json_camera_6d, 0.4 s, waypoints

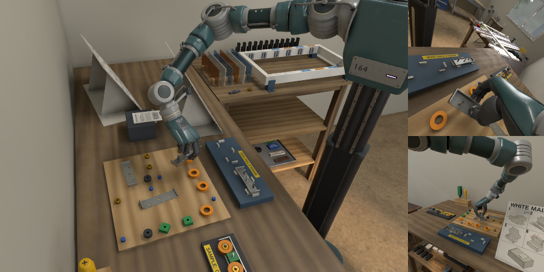R -52 58 1000, -3 79 61, 75 42 -50, 14, tips 15 32 124, 24 61 125, 7 61 126, -10 42 57, -22 42 51. Base. Camera 754, 4 -80 -60
{"arm": {"position": [-0.052, 0.058, 1.000], "rotation": [0.655, -0.446, 0.609, 0.755, 0.420, -0.504], "gripper": 0.014, "thumb": [0.015, 0.032, 0.124], "index": [0.024, 0.061, 0.125], "middle": [0.007, 0.061, 0.126], "ring": [-0.010, 0.042, 0.057], "little": [-0.022, 0.042, 0.051]}, "base": [0.000, 0.000, 0.000]}

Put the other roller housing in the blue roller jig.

{"arm": {"position": [-0.013, 0.049, 0.984], "rotation": [0.979, -0.101, 0.176, 0.202, 0.597, -0.777], "gripper": 0.000, "thumb": [0.017, 0.052, 0.117], "index": [0.022, 0.053, 0.122], "middle": [0.006, 0.051, 0.121], "ring": [-0.010, 0.042, 0.056], "little": [-0.021, 0.041, 0.051]}, "base": [0.000, 0.000, 0.000]}
